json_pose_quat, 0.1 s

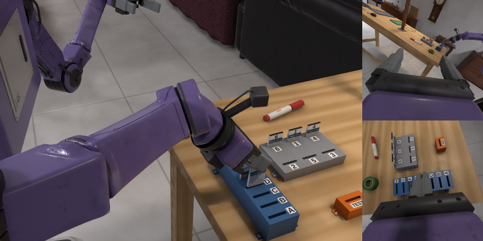R 554 -221 105, 70 15 -70, 21 -98 0, 3. L 409 437 166, 61 -79 -7, -76 -61 22, 94. Camera 330 -683 547, 14 80 -58, 99 -17 1
{"right": {"position": [0.554, -0.221, 0.105], "rotation": [0.041, -0.916, -0.099, -0.387], "gripper": 0.003}, "left": {"position": [0.409, 0.437, 0.166], "rotation": [0.366, 0.688, -0.247, 0.576], "gripper": 0.094}}

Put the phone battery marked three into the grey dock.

{"right": {"position": [0.583, -0.208, 0.138], "rotation": [0.044, -0.915, -0.098, -0.389], "gripper": 0.000}, "left": {"rotation": [0.365, 0.688, -0.246, 0.577]}}
